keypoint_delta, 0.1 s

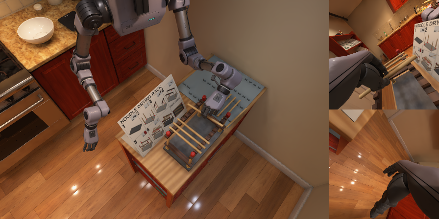R -445 1158 479, -60 79 13, 36 41 -84, 96, tips 15 -12 123, 26 105 124, 5 106 125, -16 106 122, -40 102 103. L 209 927 521, -20 95 -25, 60 32 73, 6, tips 15 -36 124, 21 -58 125, 5 -57 125, -12 -43 55, -28 -40 51. Base. Camera 1204, 0 86 51, 100 0 0

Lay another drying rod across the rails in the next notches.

R500500500501501501501501501 L479510475495496493500500504t502480492i499511496m500510495r500501501l500500500 B500500500
